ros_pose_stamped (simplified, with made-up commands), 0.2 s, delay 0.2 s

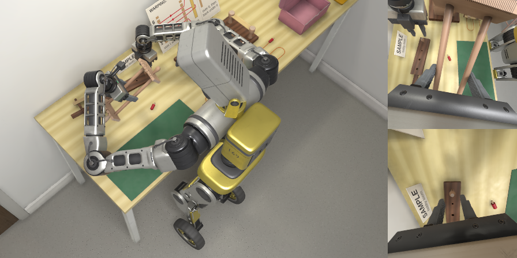R 546 -89 91, 0 0 -100, -100 0 0, 36. L 425 110 227, -15 -56 -82, -97 26 0, 72. Base. Camera -266 623 1557, 26 -38 -89, -74 -67 6
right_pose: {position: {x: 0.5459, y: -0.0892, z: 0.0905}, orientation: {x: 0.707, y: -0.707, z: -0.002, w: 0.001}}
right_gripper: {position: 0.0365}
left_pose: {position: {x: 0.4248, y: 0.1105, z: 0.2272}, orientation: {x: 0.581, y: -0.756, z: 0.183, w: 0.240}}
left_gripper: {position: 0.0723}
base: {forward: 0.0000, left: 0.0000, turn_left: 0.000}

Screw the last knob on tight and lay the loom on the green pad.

right_pose: {position: {x: 0.5456, y: -0.0890, z: 0.0813}, orientation: {x: 0.707, y: -0.707, z: -0.001, w: -0.001}}
left_pose: {position: {x: 0.4245, y: 0.1103, z: 0.2277}, orientation: {x: 0.581, y: -0.755, z: 0.183, w: 0.240}}
left_gripper: {position: 0.0644}
base: {forward: -0.0001, left: -0.0001, turn_left: 0.000}
